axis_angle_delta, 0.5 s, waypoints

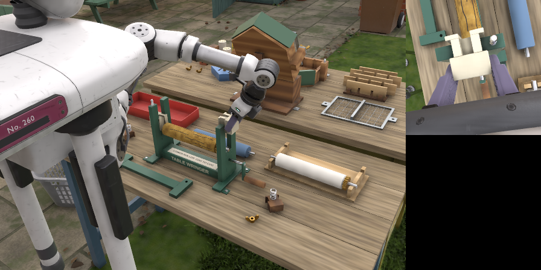R 692 -92 1008, 2 49 -87, 100 -5 0, 43. Base. Camera -219 -622 1636, 69 49 -53, 55 -83 -6

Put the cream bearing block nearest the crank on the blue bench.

position: 0.0 0.0 4.4; rotation: 0.89 0.38 0.25 0.2; gripper: 3.3
base: 0.0 0.0 0.0
